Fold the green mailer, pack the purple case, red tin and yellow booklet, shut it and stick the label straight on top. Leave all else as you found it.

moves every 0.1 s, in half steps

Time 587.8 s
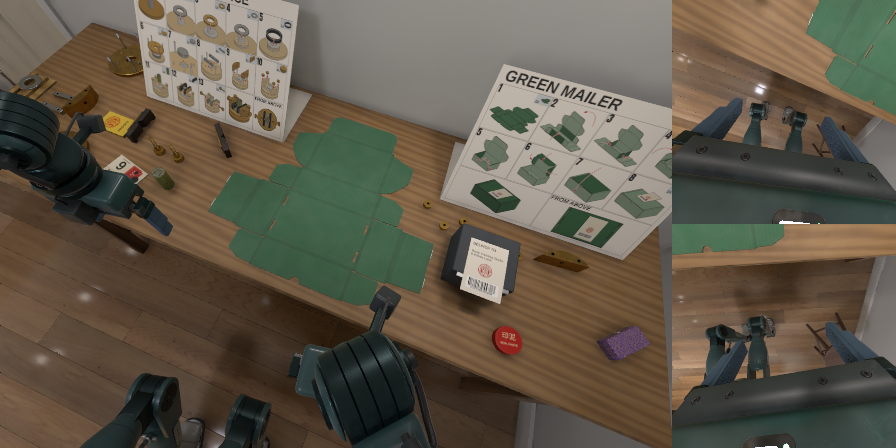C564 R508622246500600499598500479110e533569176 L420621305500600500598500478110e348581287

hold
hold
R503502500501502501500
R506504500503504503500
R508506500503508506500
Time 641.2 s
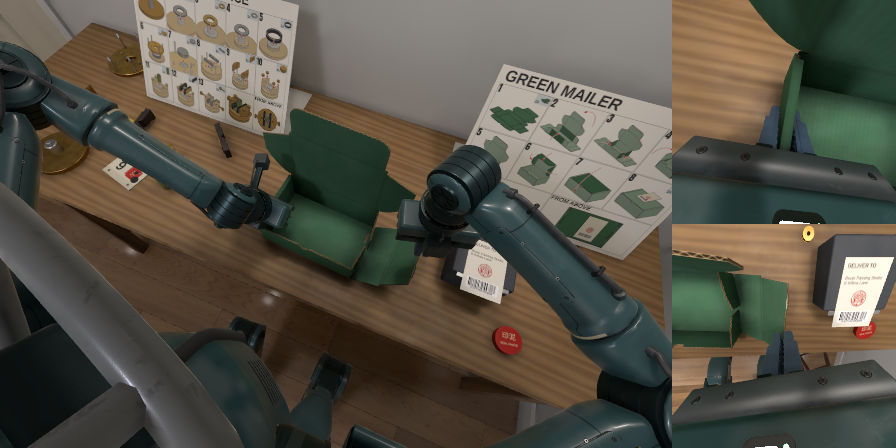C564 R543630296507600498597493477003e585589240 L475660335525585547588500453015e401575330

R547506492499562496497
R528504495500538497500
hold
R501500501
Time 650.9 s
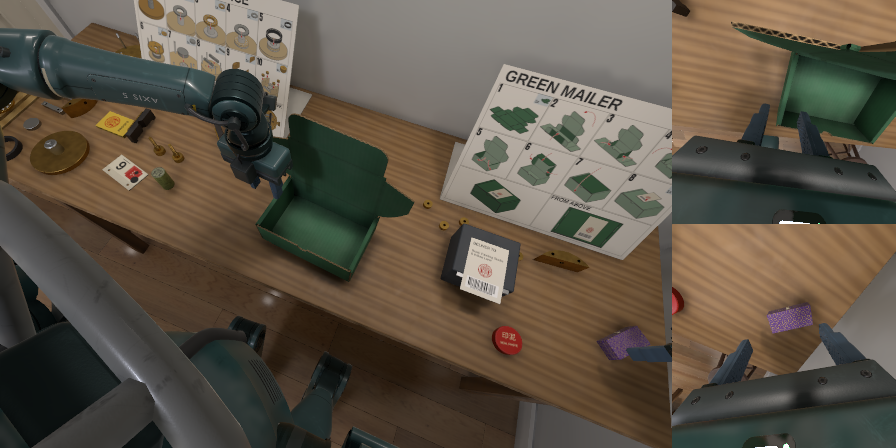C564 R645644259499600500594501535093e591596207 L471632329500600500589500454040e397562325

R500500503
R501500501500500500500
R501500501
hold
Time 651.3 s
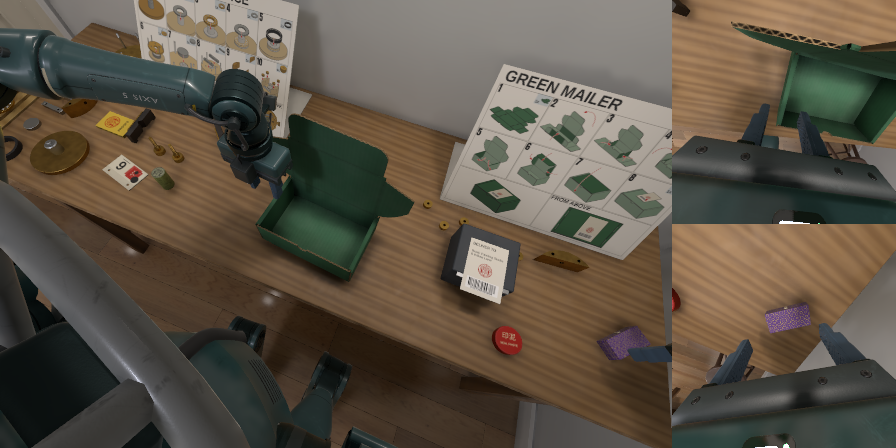C564 R645644259500600500594500535093e591596208 L471632329500600500589500454040e397562325

hold
hold
R505538506
R511574509
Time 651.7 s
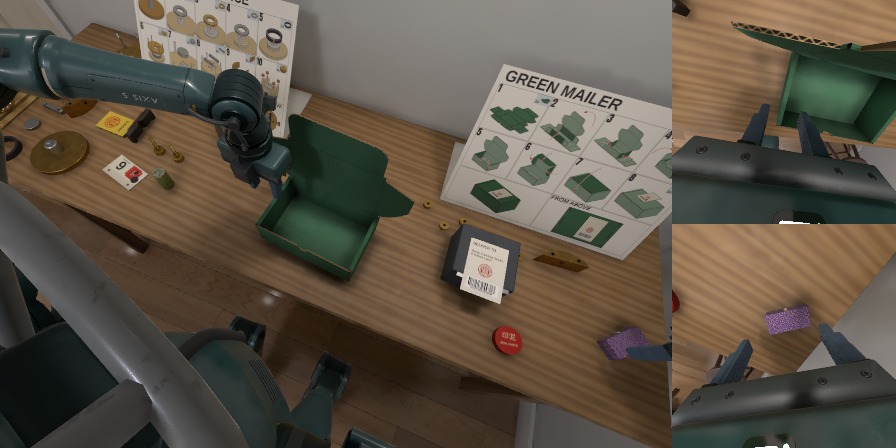C564 R645644259500600500594500535093e591597208 L471632329500600500589500454040e397562325

R508570506
R503550503
R500538500
R500536500
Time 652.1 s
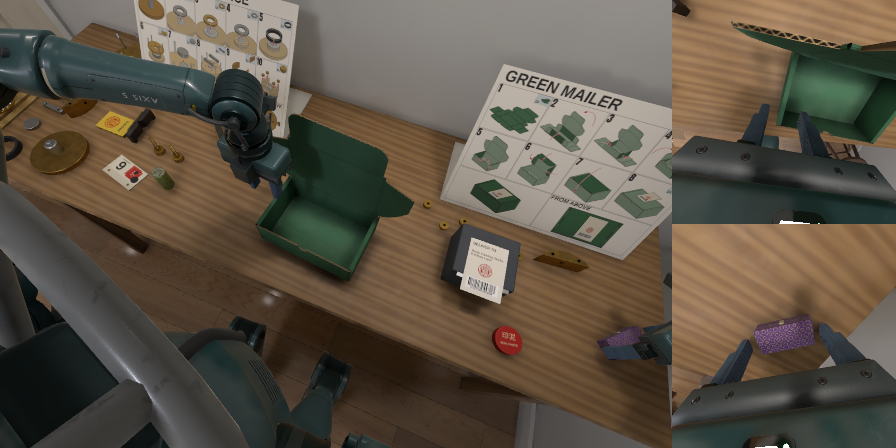C564 R646659260500600500594500535093e591600210 L471632329500600500589500454040e397562325

R500524500
hold
hold
R500498500500500500495
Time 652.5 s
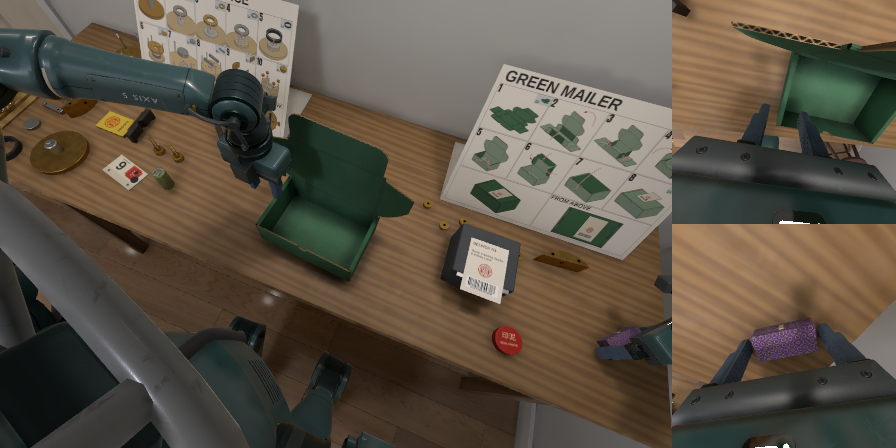C564 R646662260500600500594500535093e591601210 L471632329500600500589500454040e397562325

hold
hold
R500500500500500500495
hold
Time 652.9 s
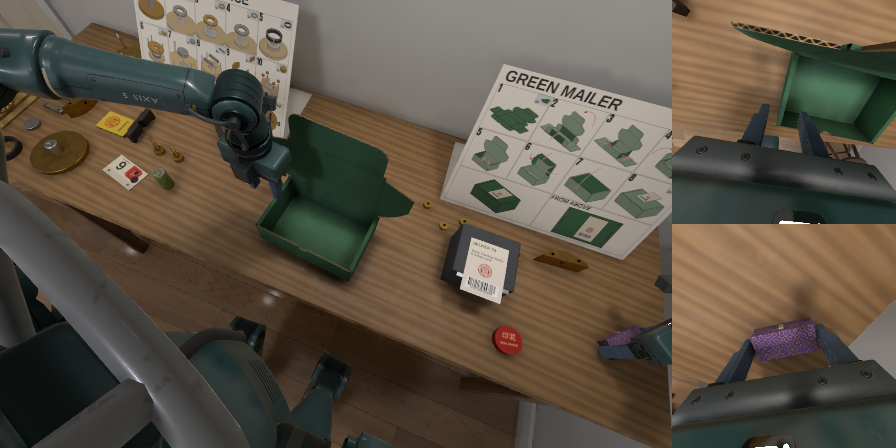C564 R646662260500600500594500535083e591601210 L471632329500600500589500454040e397562325

R500500500500500500495
hold
R499500499500500500495
hold
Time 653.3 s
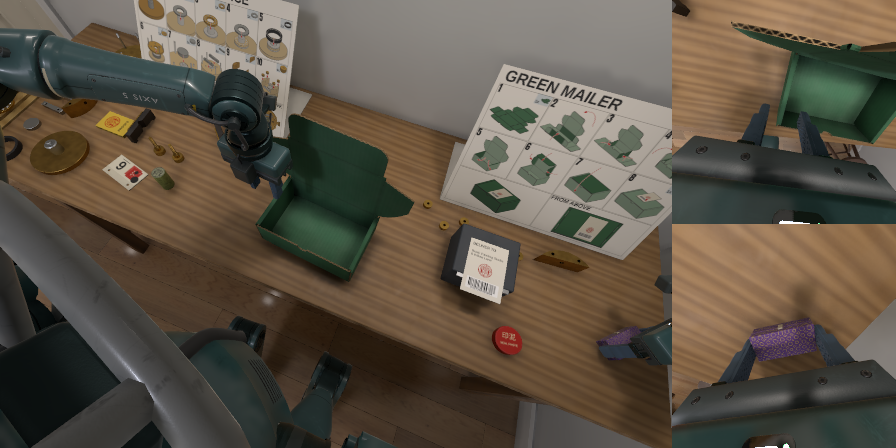C564 R646662260500600500594500535078e591601210 L471632329500600500589500454040e397562325

R500500500500500500495
hold
R500492500
R500480500
R500452500
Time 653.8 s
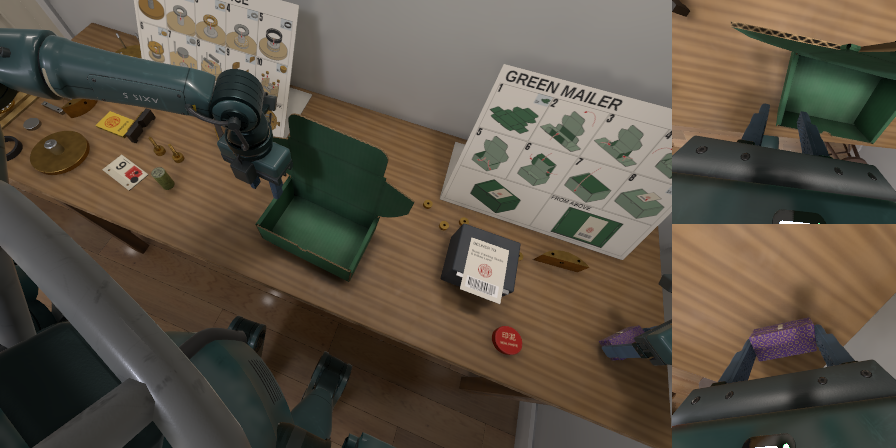C564 R646659260500600500594500535078e591601210 L471632329500600500589500454040e397562325

R500426500
R500416500
R500422500
R500452500
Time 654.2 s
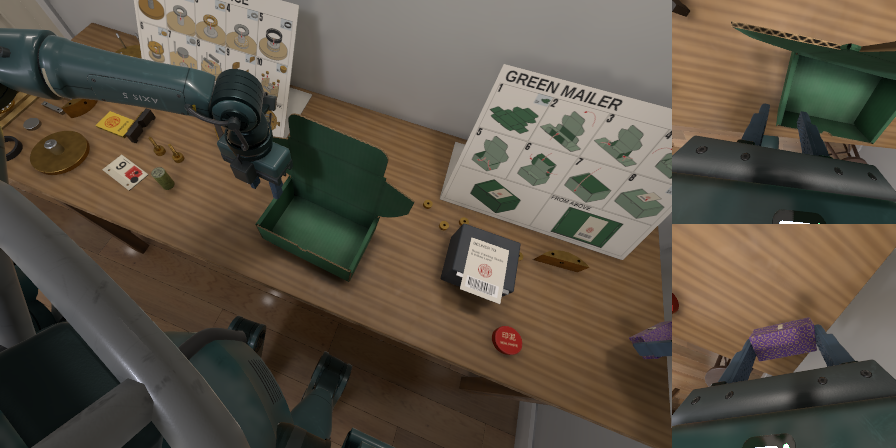C564 R646642260500600500594500535078e591596210 L471632329500600500589500454040e397562325

R500484500
hold
hold
R457488515500506500500 L466480493500498500500
R414478528500512500500 L431460485500496500500
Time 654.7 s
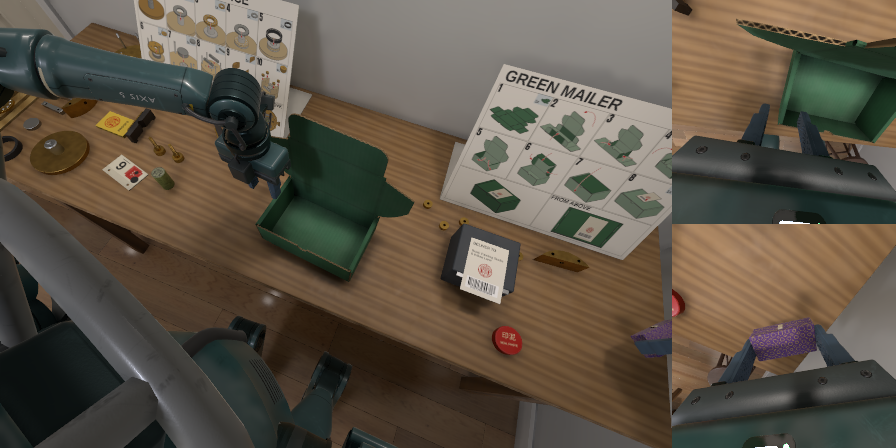C564 R643641262500600500594500533078e591596208 L468631328500600500589500454040e394562324

R395478531500514500500 L413458480500494500500
R394486533501516501500 L410468480500494500500
R395492534500516503500e498492483 L409474478500496500500e407508461
R393492534500516503500 L406478478499496501500e407514455
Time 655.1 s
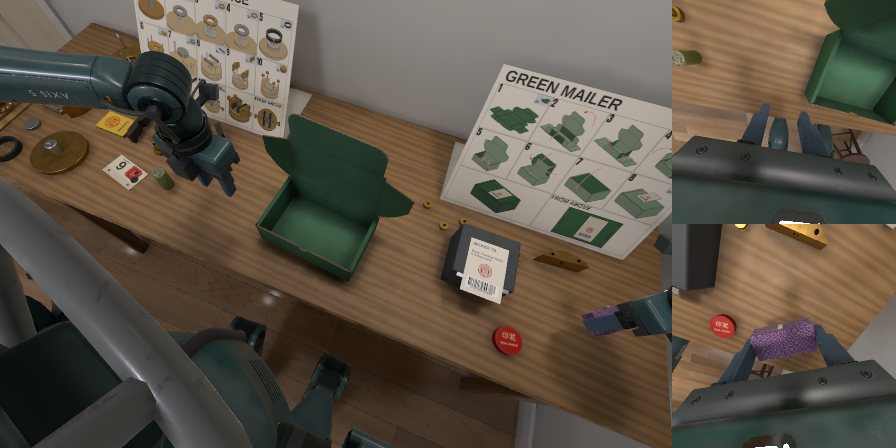C564 R623637268501600500597499524078e590596201 L451623324501600500590500457040e374562317

R393492534499516501500 L406482478499494501500
R394492536499516501500 L406486478499494501500
R392492537501516501500 L406496478499496501500
R394494536501516501500 L414506481500496503500
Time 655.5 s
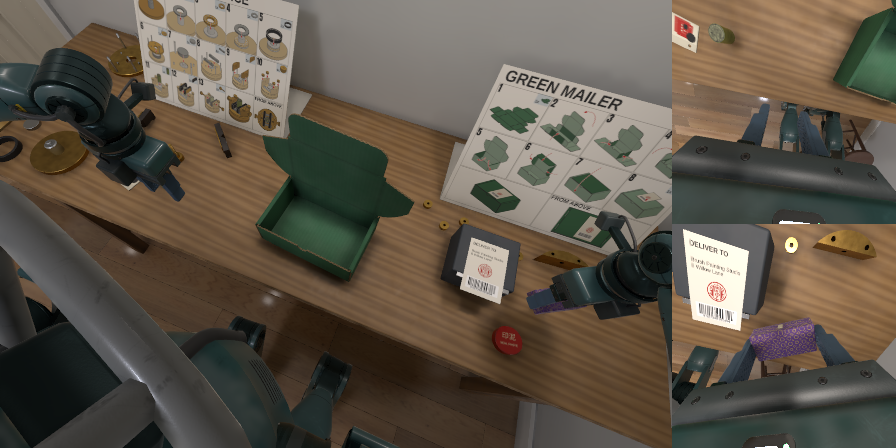C564 R597635277501600500599499510078e590595203 L428620319501600500592499461040e354571306

R395496534500516503500e501494537 L448508488
R395496534499516501500e501488545
R397496536500516500500
R397496536501516501500
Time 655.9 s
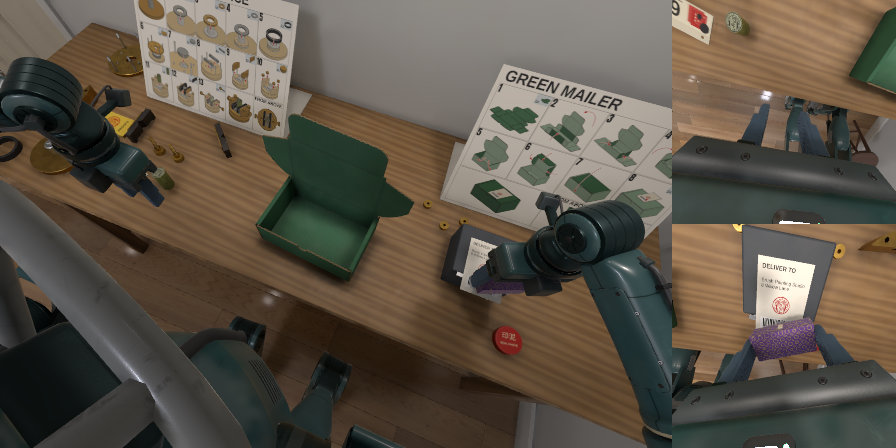C564 R573635285501600500600499498078e591594213 L422621318500600500592500462040e349576302

R395496534500516503500
R395496534499514501500
R397496536500516500500
R395496534501516501500
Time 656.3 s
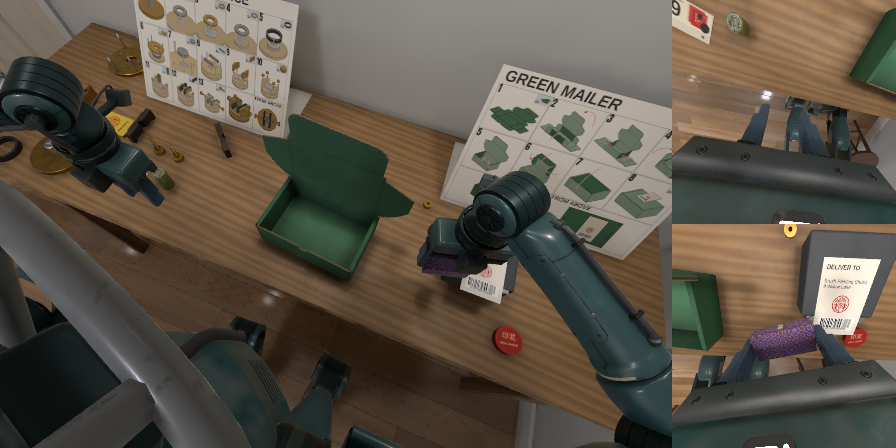C564 R550634293501600500599499486078e589593230 L422621318499600500593501462040e349576303

R395496534501516501500e473486582
R395498534500516500500 Le497498497
R395498534500516500500
R395498534500516503500
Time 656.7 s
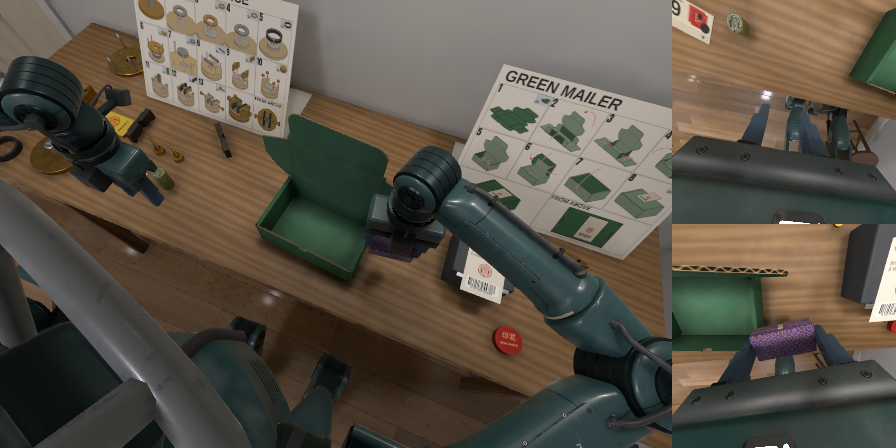C564 R530633299501600500597499476078e581590249 L422621318500600500593500462040e349575302

R397500536500516503500
R397500536500516500500
R395500534500516500500
R397502533501514501500
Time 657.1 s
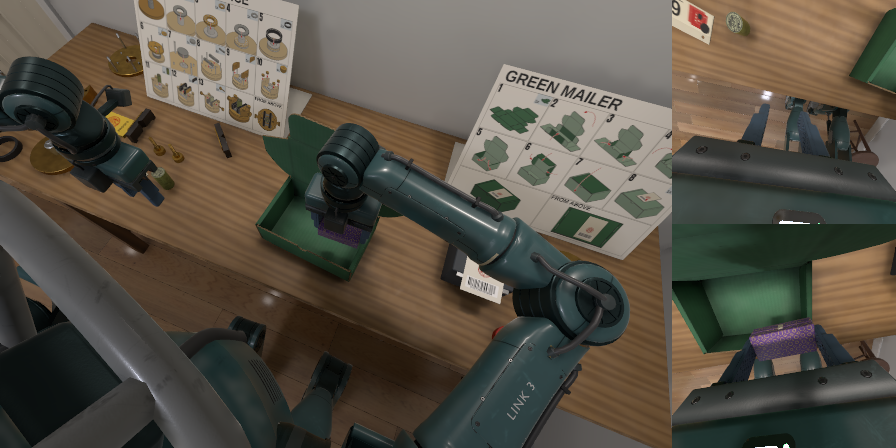C564 R504633308500600499593499463078e566589268 L422621318499600500593501462040e349575302

R398510534501514501500
R407514532500514500500
R443510518500510500500
R483504505
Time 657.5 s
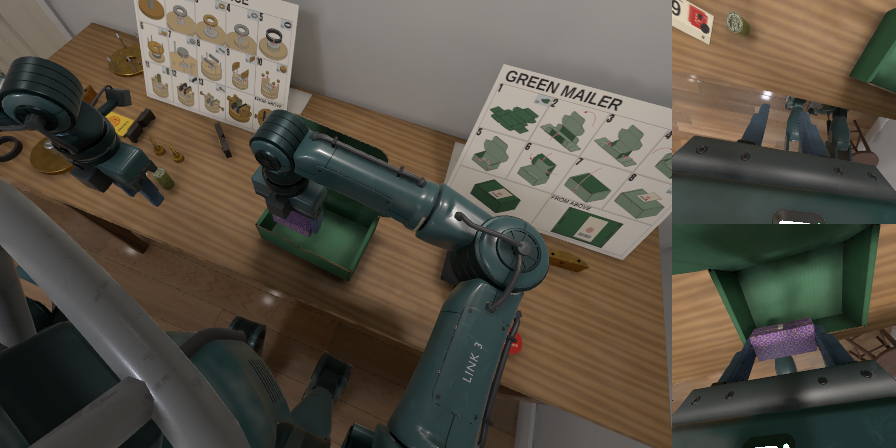C564 R485636314501600499589499454078e551589279 L421621318499600500593500462040e349575302

R501500501
L500500500
hold
hold
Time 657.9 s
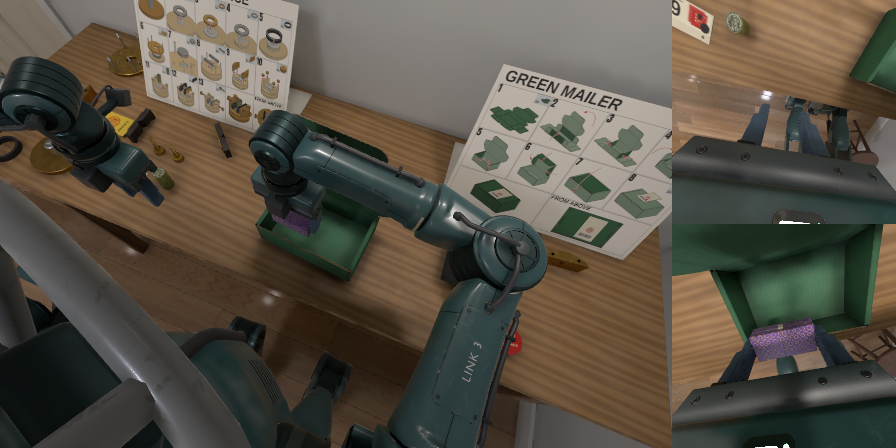C564 R485636315500600500589500454078e551589279 L421621318499600500593500462040e349575302

R501498499 L499500499
L499498499
L499498499
hold
hold
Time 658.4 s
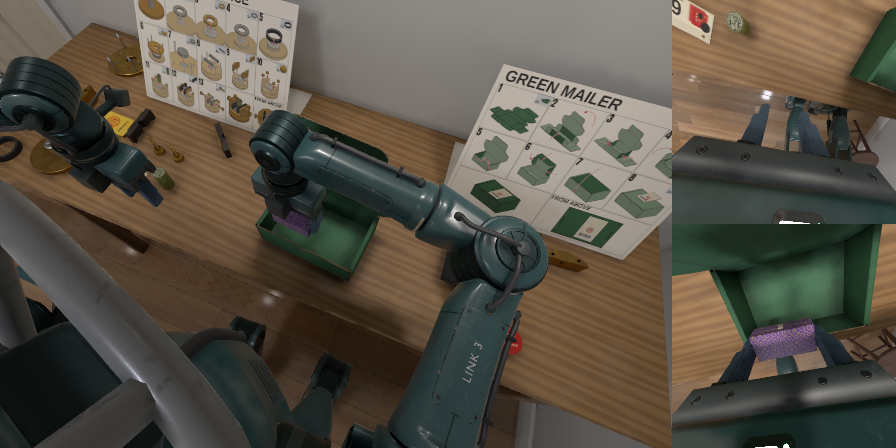C564 R485636314500600500589500454078e551589279 L421621317499600500593501462040e349576302

R501518501e500500500
R500540503
R500560503
R499576501
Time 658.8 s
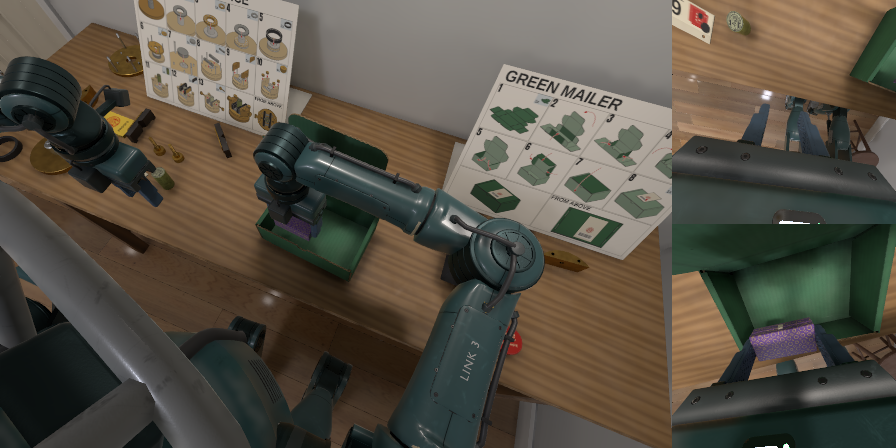C564 R485641315500600500589500454078e551592279 L421621317499600500593501462040e349576302

R500582500
R500578500
R500558500
R500534500501500501510
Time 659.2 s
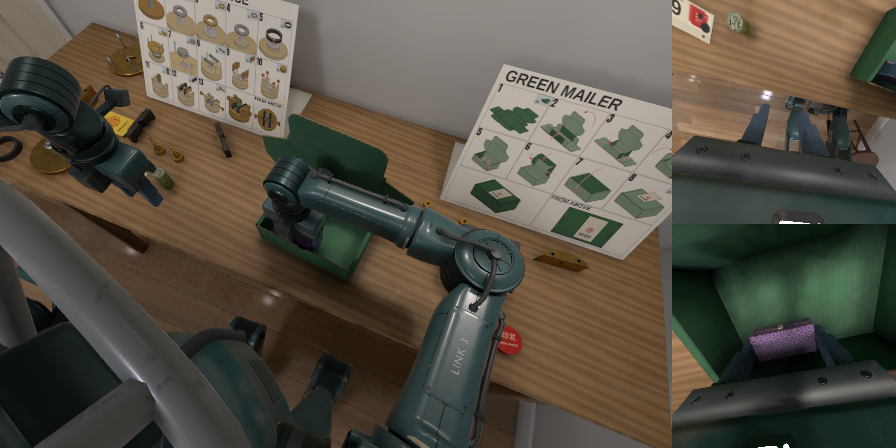C564 R485660315500600499589500454078e551601280 L421621317499600500593500462040e349576302

R500514500500500500509
R500504500500500500500
R500500500
hold
hold
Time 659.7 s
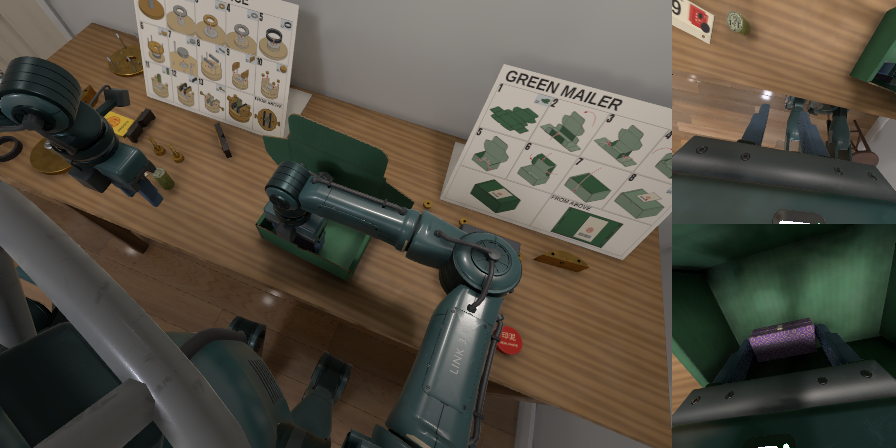C564 R485662315500600500589500454087e552602279 L421621317499600500593500462040e349576302

R500462500
R500424500e500456503
R500408500e500444500
R506416495500498500482
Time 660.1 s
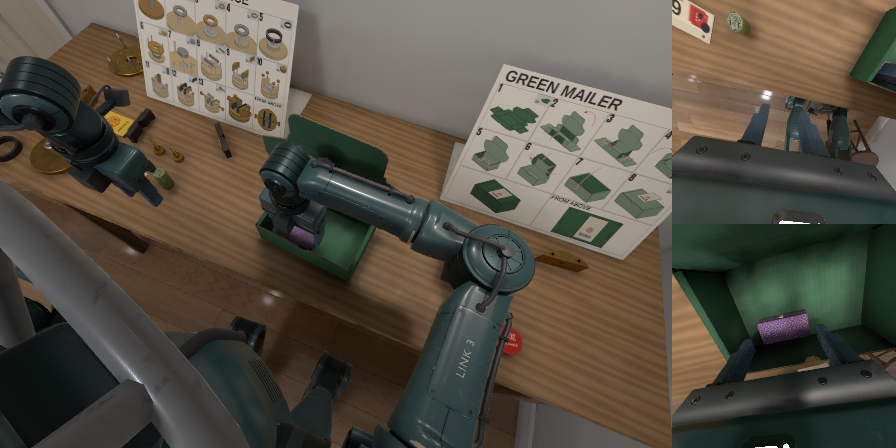C564 R485649315500600500589500454087e552594279 L421621317499600500593500462040e349576302

R538438479501496499500
R575464463501494499500
R592484455501492499500
R595494453504492499500
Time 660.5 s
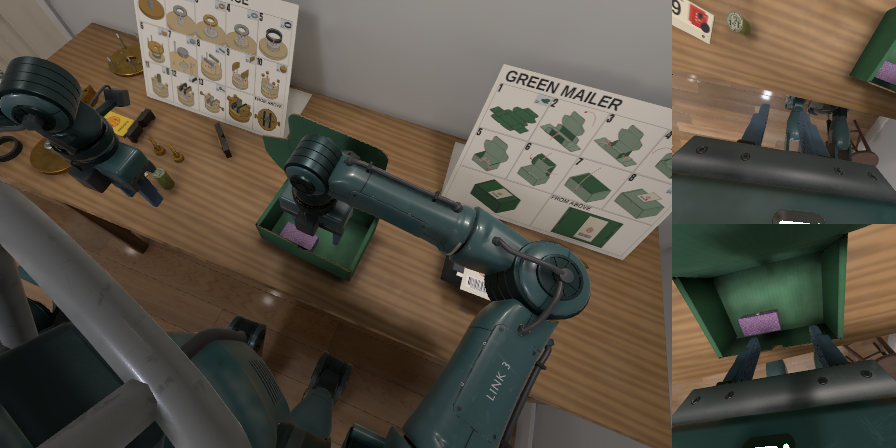C564 R499639308500600502591500458069e564590270 L421621317500600500593500462040e349576302

R594498451504492499500
R595500450501492499500
R597500451501492499500e563498406
R595500453503492497500
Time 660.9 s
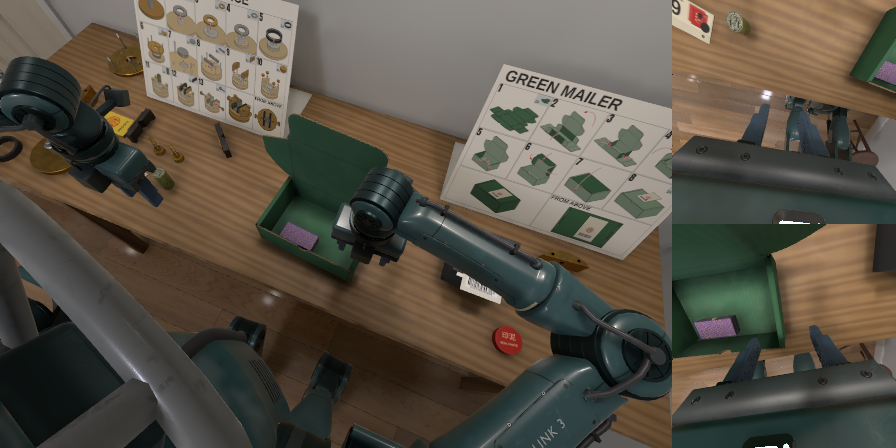C564 R520639297501600505593501464069e580591251 L421621317500600500593500462040e349576302

R594500451503494497500
R594502451503494497500
R595502453503492497500
R594502454501492499500
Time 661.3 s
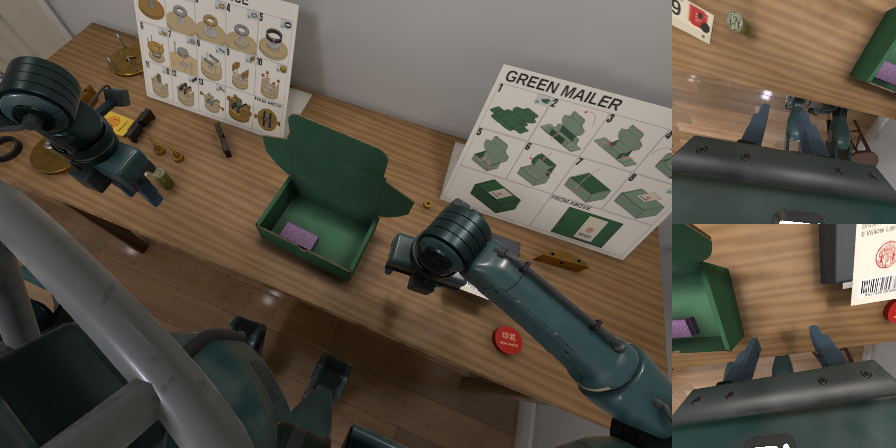C564 R541639286502600508595501469069e589594226 L421621317500600500593500462040e349576302

R595504453501492499500
R594506451503492497500e503502385
R594506451503492497500
R595504453504492499500
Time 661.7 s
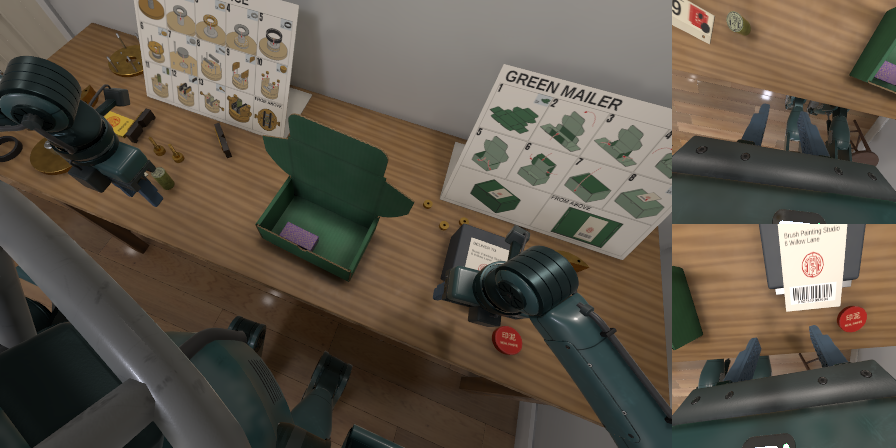C564 R559640277502600510597501474069e590595201 L421621317500600500593500462040e349576302

R595508453504492499500
R595510453503492497500
R592516453503492497500
R582522459503494497500
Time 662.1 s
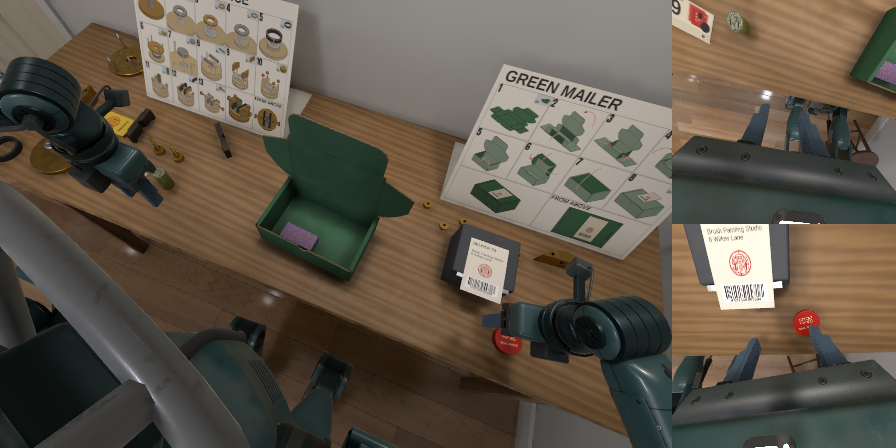C564 R582642265502599513598501481069e585596183 L421621317500600500593500462040e349576302

R552516474
hold
R500500500
R499500501
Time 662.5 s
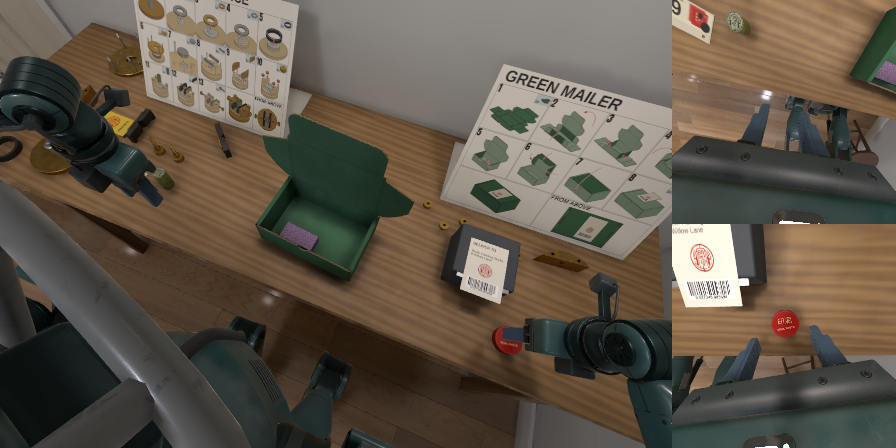C564 R589644261502599513598500482069e583596179 L421621317500600500593500462040e349576302

hold
R500500500500498500500
R500514500
R501538501
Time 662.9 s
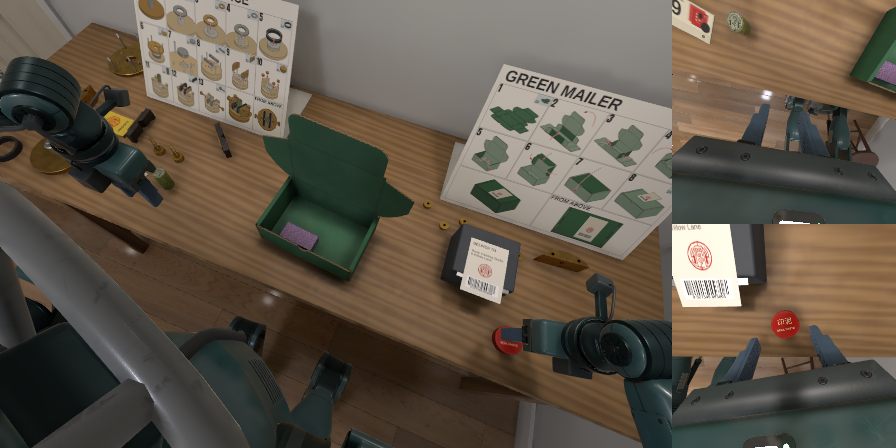C564 R589647261502599513599500483069e583596179 L421621317500600500593500462040e349576302

R503556503
R503560503
R501558501
R500552500
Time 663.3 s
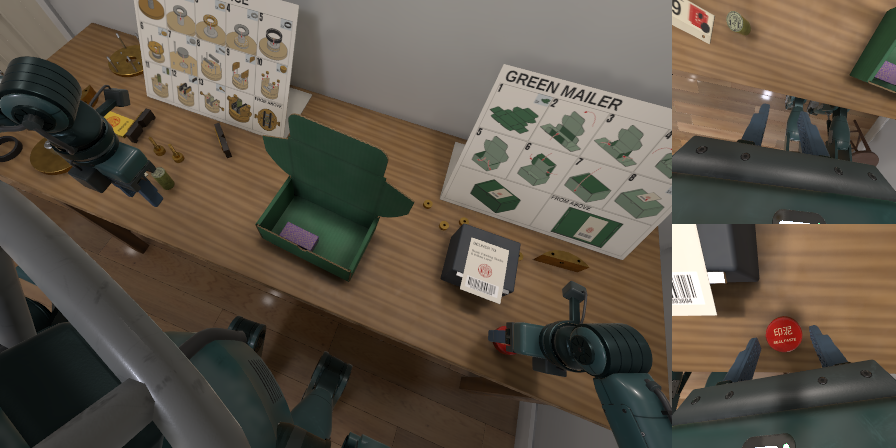C564 R589660262502599513599500483069e584596180 L421621317499600500593501462040e349576302

R500536500
R499516499
hold
R500500500
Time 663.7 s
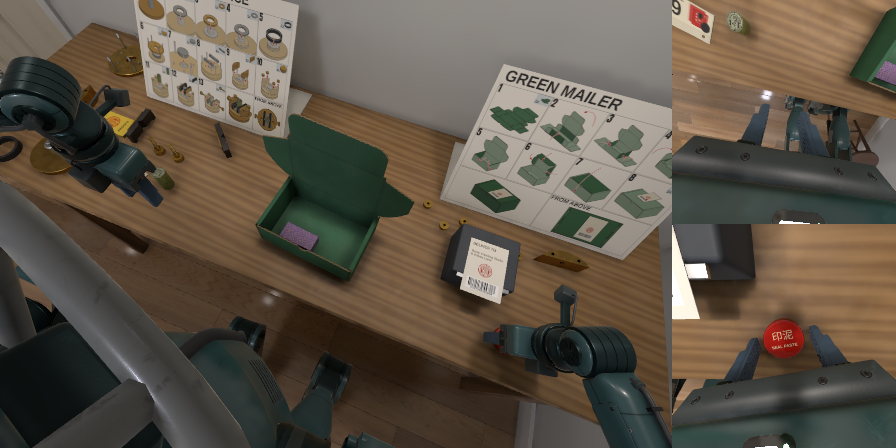C564 R589663262502599513599500483069e584596180 L421621317499600500593500462040e349576302

R500500500500500500495
hold
R500500500500500500495
R500500500500500500495
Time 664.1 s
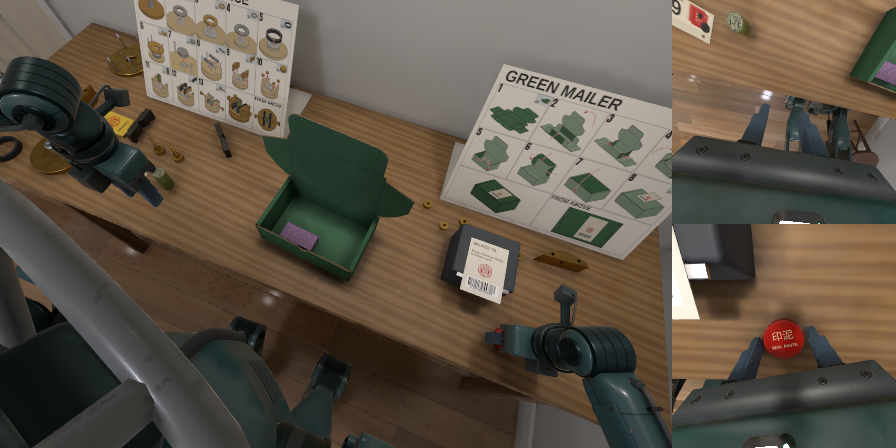C564 R589663262502599513599500483059e584596180 L421621317499600500593500462040e349576302

R500500500500500500495
R500500500500500500495
R500500500500500500495
R500500500500500500495
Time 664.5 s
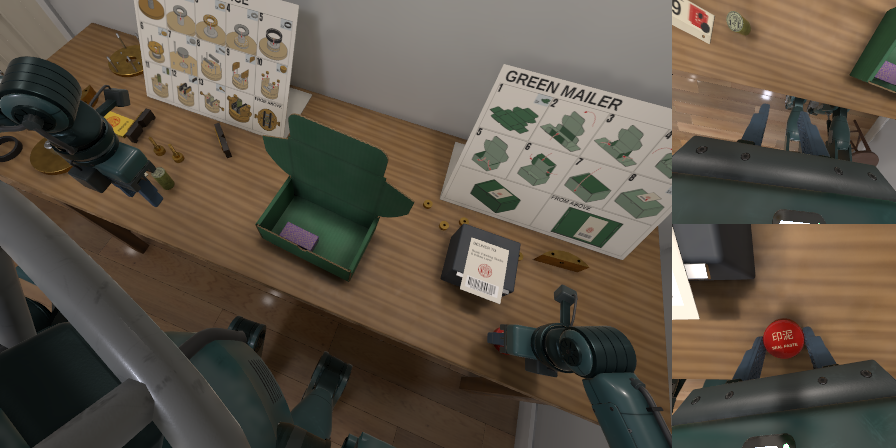C564 R589663262502599513599500483052e584596180 L421621317499600500593500462040e349576302

hold
hold
R500496500500500500495
R500488500
R500466500
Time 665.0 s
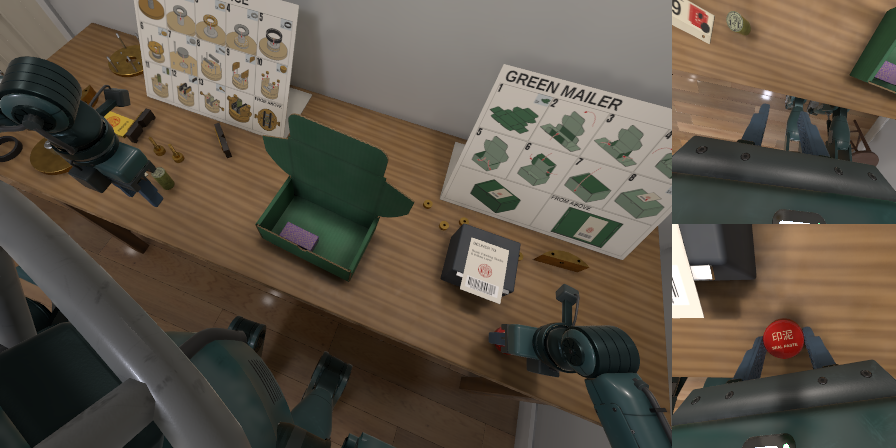C564 R589661261502599513599500483052e584596180 L421621317499600500593501462040e349576302

R500438500
R500420500
R500416500
R500434500
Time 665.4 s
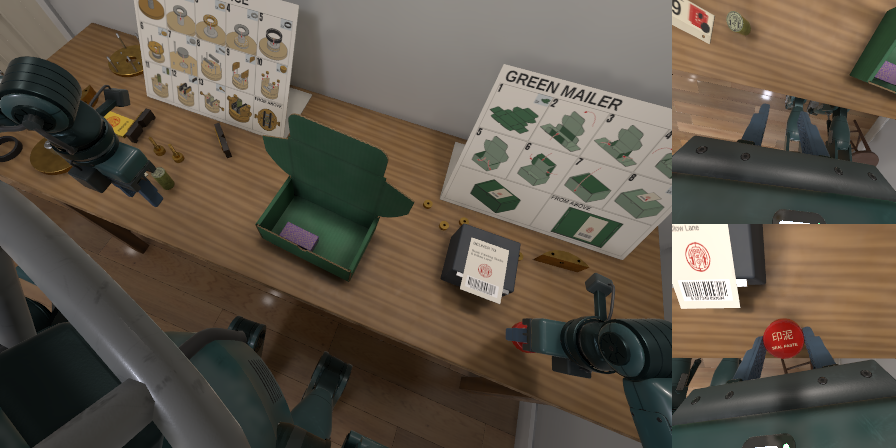C564 R589644262503599514599500483052e583596179 L421621317499600500593500462040e349576302

R500470500
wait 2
R500500500
hold
R483492511500504500500
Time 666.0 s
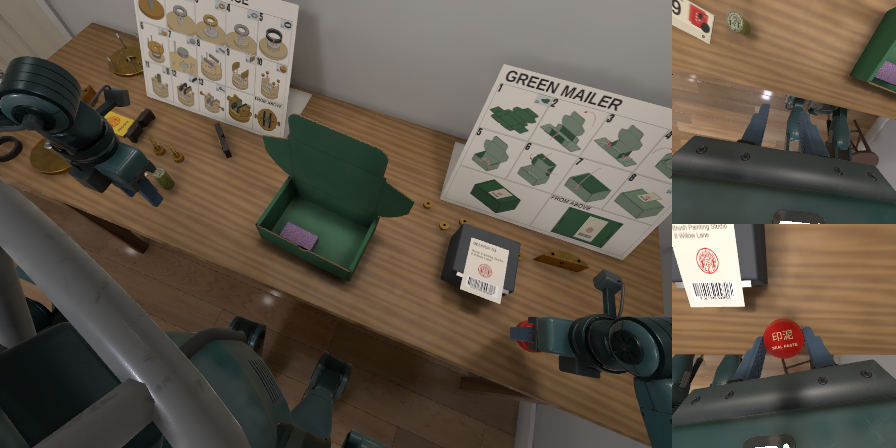C564 R589642262502599513599500483052e583595179 L421621317499600500593501462040e349576302

R449480531500512500500
R423474544500516500500
R416480548500516500500
R413486548500516500500e521496576
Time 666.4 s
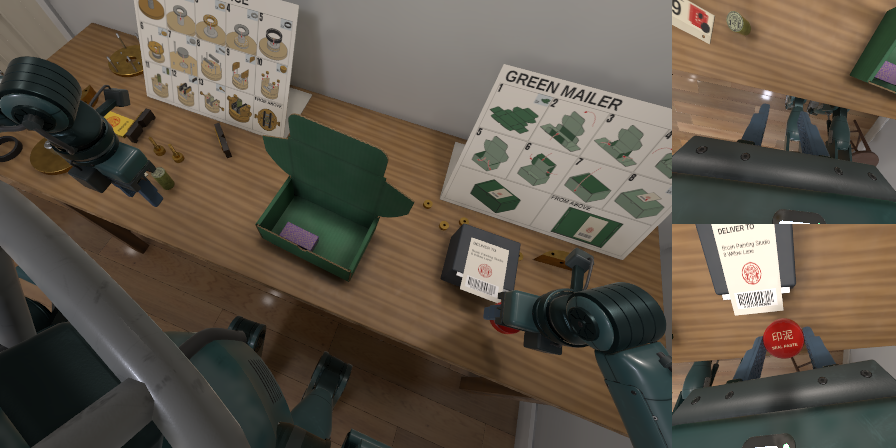C564 R575638270504599513596499472052e588596190 L421621317499600500593501462040e349576302

R415490549500516503500e518490581 Le501496499
R412492549500516503500
R415492549500516500500
R416492548500516500500
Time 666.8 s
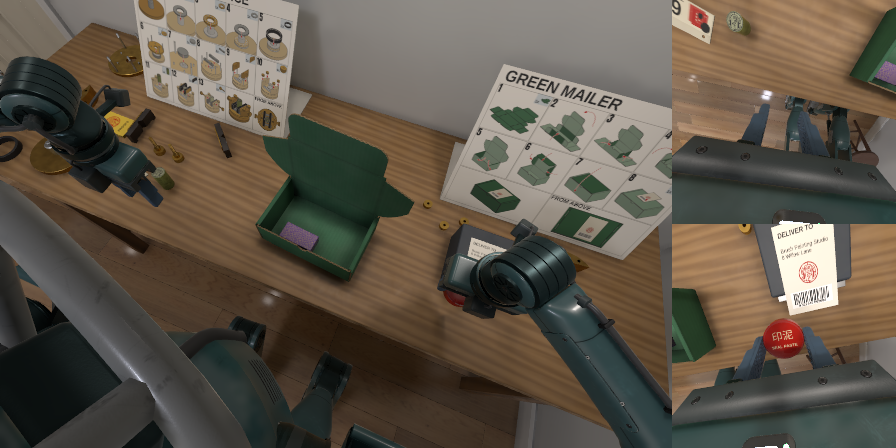C564 R558636280505599512593500462052e591594210 L421621317499600500593501462040e349575302

R415494549501516501500
R415494549501516501500
R412496549500516500500e475480608
R413496548500516500500e465482606
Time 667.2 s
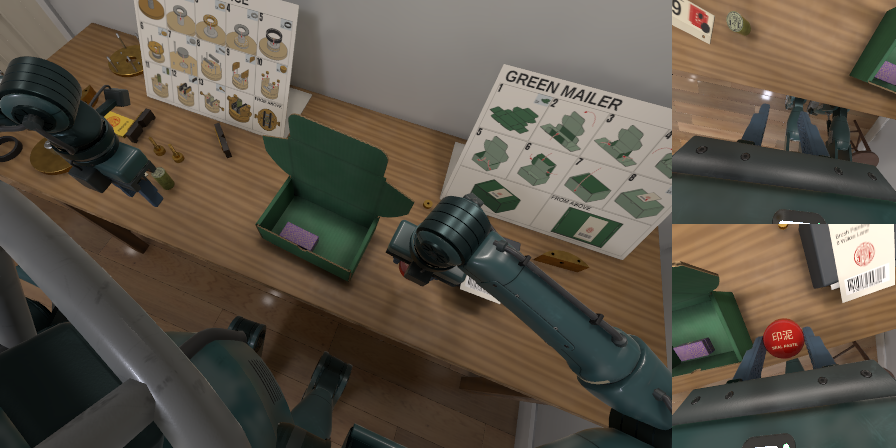C564 R537635292507599512587499450052e587591235 L421621317499600500593501462040e349575302

R413496548501516501500e456486600
R415498549501516501500
R415500549500516500500
R416506548500516500500
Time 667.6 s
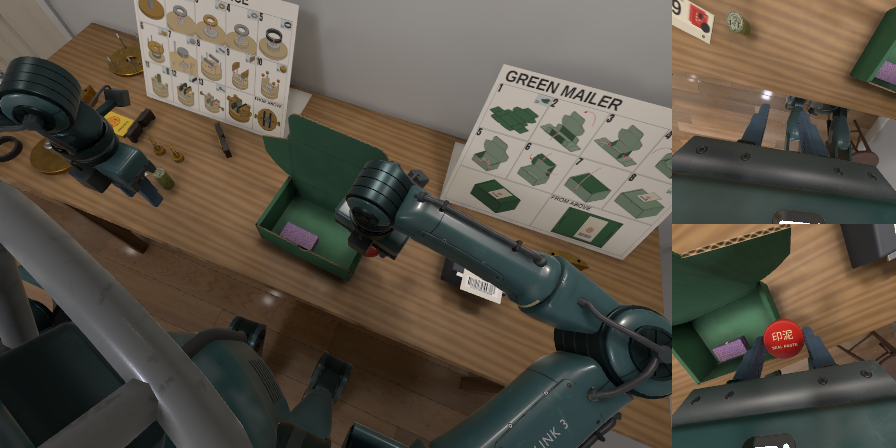C564 R518634303509599511580499440052e576588257 L421621317499600500593501462040e349575302

R418514546501516501500
R436514534501512501500
R470506517501506501500
hold
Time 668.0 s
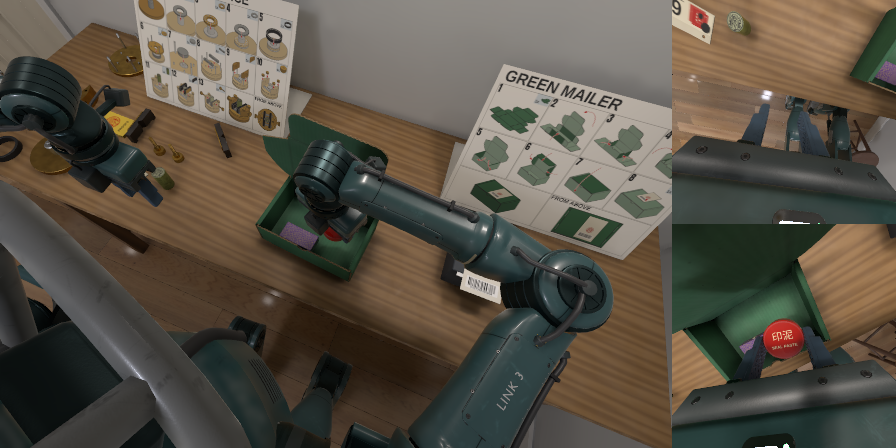C564 R505637310510599510574500433052e565589269 L421621317499600500593501462040e349575302

hold
R501500499
R500512500
R500530500
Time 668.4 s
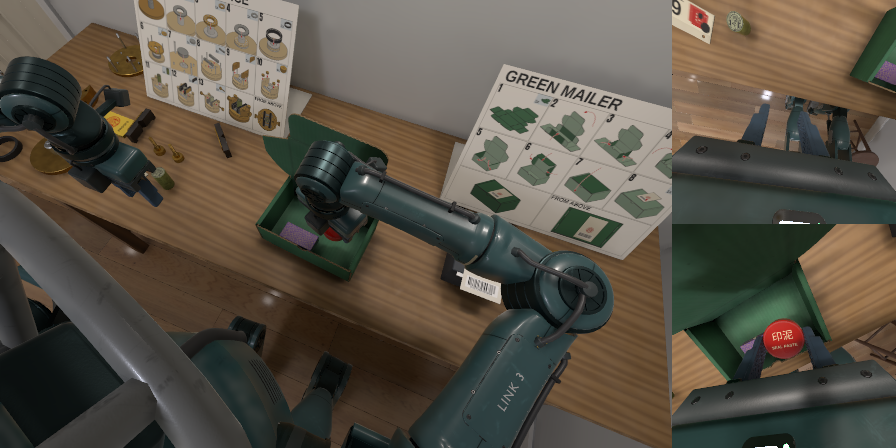C564 R505637310509599510574500433052e566589269 L421621317500600500593500462040e349575302

R500550500
R500568500500502500500
R500578500e501534501
R500582500e500534500
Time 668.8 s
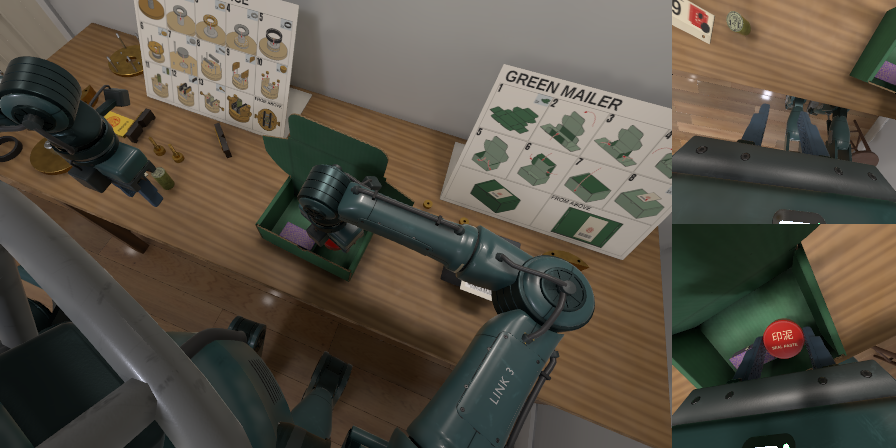C564 R505649310509599510573500432052e566596269 L421621317500600500593500462040e349575302

R500570500
R500546500
R500522500500500500510
R500510500500500500509
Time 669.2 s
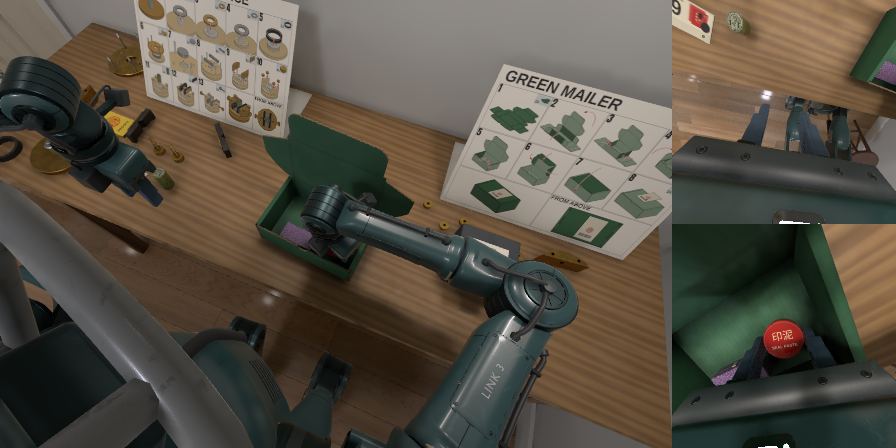C564 R505662310509599510573500432052e566602269 L421621317499600500593500462040e349576302

hold
hold
hold
hold
R500458500
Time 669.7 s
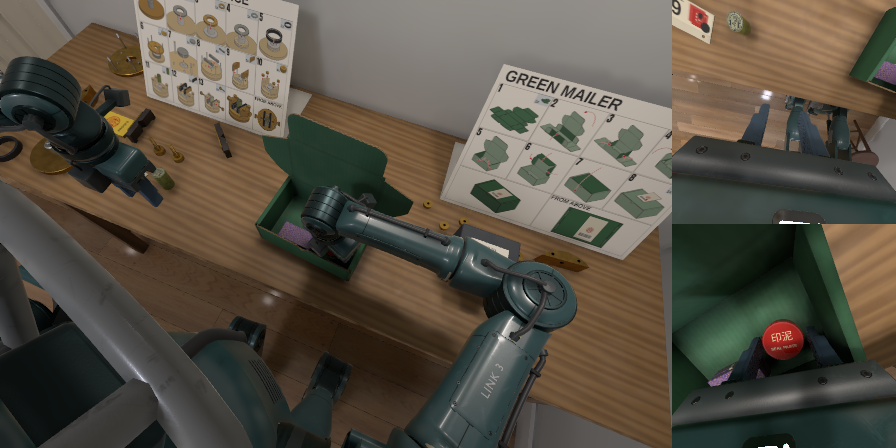C564 R505662310509599510573500432061e566602269 L421621317499600500593500462040e349576302

R500418500
R500404500
R504408496500498500500
R525422474499492501500e522456474
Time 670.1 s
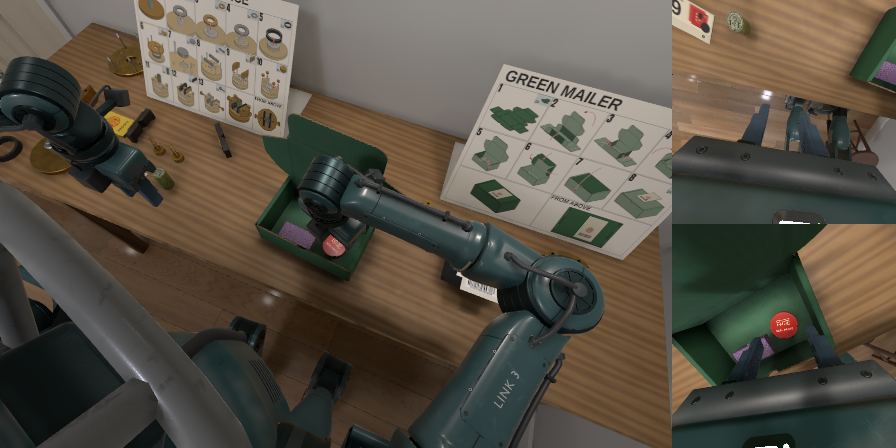C564 R506642309509599510574500433061e566593269 L421621317500600500593500462040e349576302

R547434451494486503500
R562446437494484503500
R566456430494484503500
R568462429493484504500
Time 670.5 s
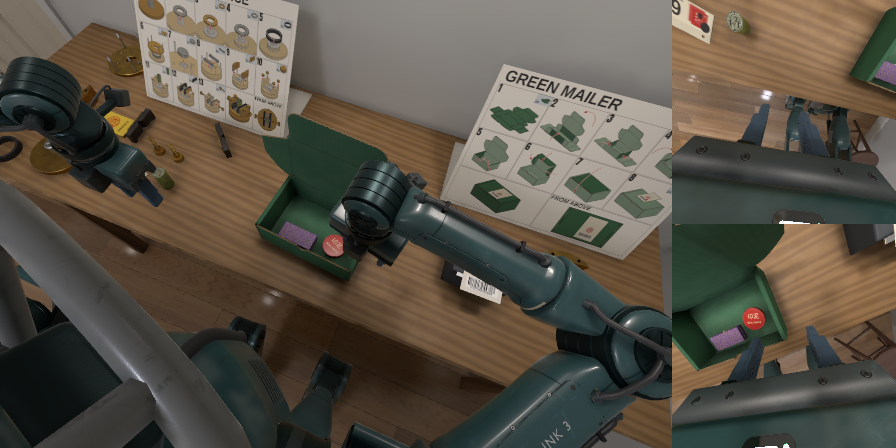C564 R519630295505600507582500443061e578587254 L421621317500600500593500462040e349575302

R571468426493484504500
R571482426494484503500
R565494432494486503500
R540500458496490501500
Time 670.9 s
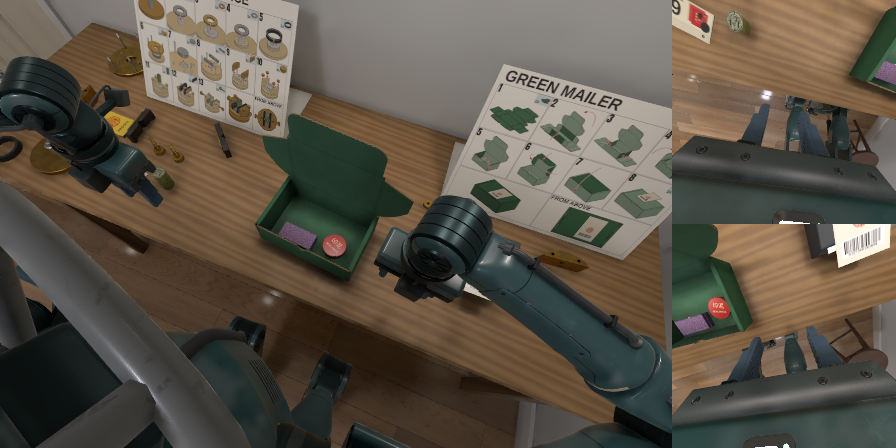C564 R532626282502600504587500451061e587589233 L421621317500600500593500462040e349575302

R515502486
hold
hold
R500500500
hold
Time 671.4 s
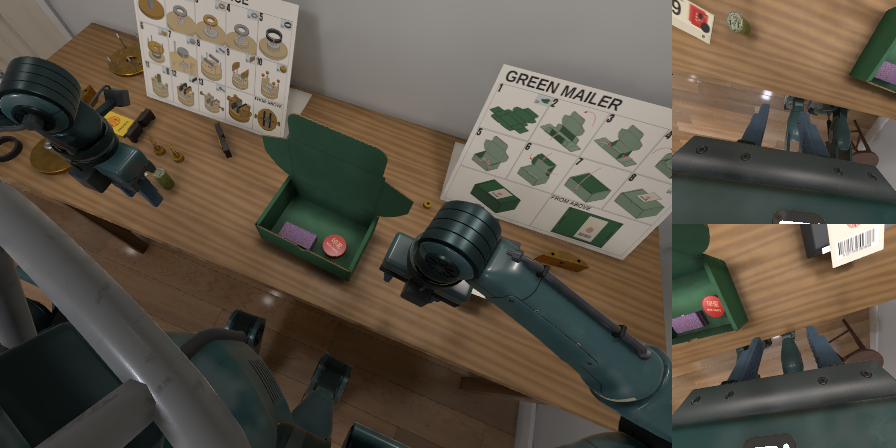C564 R534626280502600504588500453061e588590230 L421621317499600500593500462040e349575302

B500502500
B501506500
B503511500
B505517499
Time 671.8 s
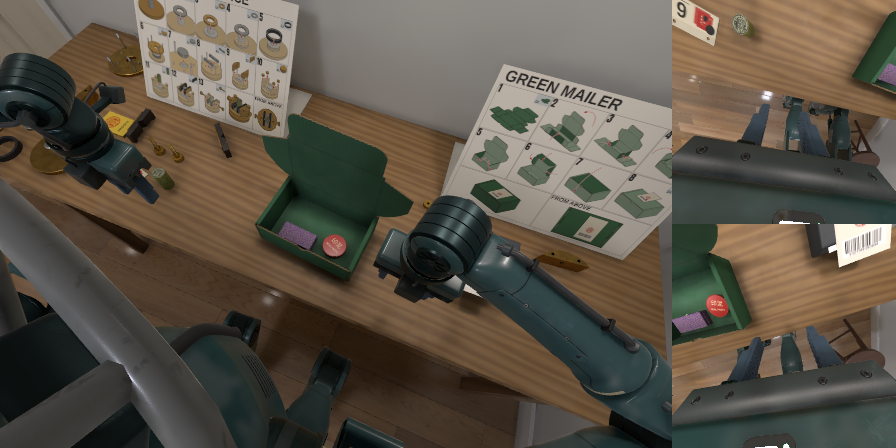C564 R531626282502600504588500453061e586589232 L418621319499600500593501462040e346575303

B507522499
B508527499
B509530499
B510533498
